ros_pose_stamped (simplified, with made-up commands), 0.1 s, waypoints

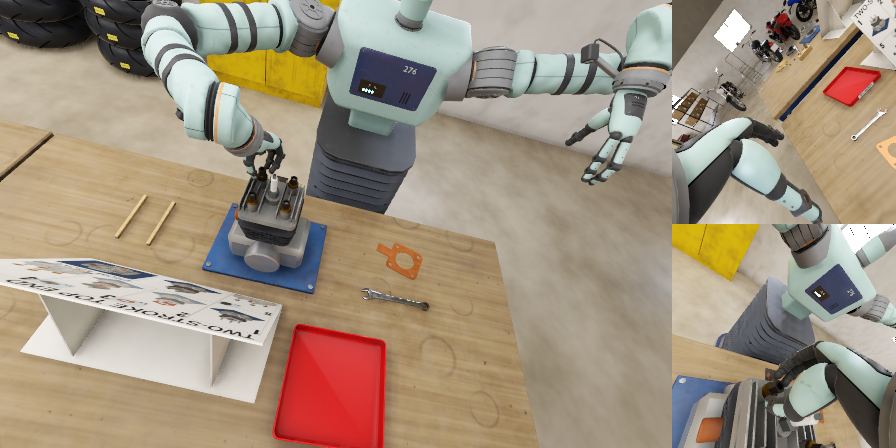R 451 -224 229, 0 -1 -100, -84 54 0, 22, tips 13 22 104, 20 57 105, 5 56 105. L 391 329 397, 0 0 -100, -100 0 0, 81, tips 13 10 103, 18 -89 104, 3 -90 105. Base. Camera 868 -107 665, -60 8 -79, -14 97 20
right_pose: {position: {x: 0.4513, y: -0.2244, z: 0.2287}, orientation: {x: 0.478, y: -0.878, z: 0.003, w: 0.001}}
right_gripper: {position: 0.0221}
right_thumb: {thumb_x: 0.0130, thumb_y: 0.0219, thumb_z: 0.1039}
right_index: {index_x: 0.0196, index_y: 0.0567, index_z: 0.1049}
right_middle: {middle_x: 0.0055, middle_y: 0.0564, middle_z: 0.1051}
left_pose: {position: {x: 0.3914, y: 0.3290, z: 0.3969}, orientation: {x: 0.707, y: -0.707, z: -0.001, w: 0.001}}
left_gripper: {position: 0.0806}
left_thumb: {thumb_x: 0.0127, thumb_y: 0.0103, thumb_z: 0.1033}
left_index: {index_x: 0.0178, index_y: -0.0890, index_z: 0.1043}
left_middle: {middle_x: 0.0034, middle_y: -0.0895, middle_z: 0.1052}
base: {forward: 0.0000, left: 0.0000, turn_left: 0.000}

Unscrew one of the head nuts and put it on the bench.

right_pose: {position: {x: 0.4516, y: -0.2252, z: 0.2278}, orientation: {x: 0.054, y: -0.997, z: -0.048, w: -0.002}}
right_gripper: {position: 0.0224}
right_thumb: {thumb_x: 0.0131, thumb_y: 0.0216, thumb_z: 0.1040}
right_index: {index_x: 0.0196, index_y: 0.0576, index_z: 0.1054}
right_middle: {middle_x: 0.0054, middle_y: 0.0568, middle_z: 0.1051}
left_pose: {position: {x: 0.3911, y: 0.3287, z: 0.3972}, orientation: {x: 0.707, y: -0.707, z: -0.001, w: 0.000}}
base: {forward: 0.0004, left: -0.0007, turn_left: 0.000}
